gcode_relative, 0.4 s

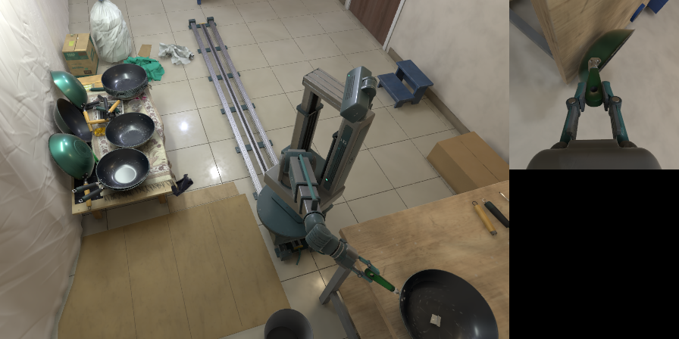R 345 615 652, -34 89 -32, -69 0 73, 26. Base. Camera 997 644 1827, -43 -43 -79, -75 66 5

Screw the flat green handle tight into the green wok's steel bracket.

G91 G1 X0.0 Y0.0 Z0.0 A-23.8 B36.1 C-22.5 S0.1
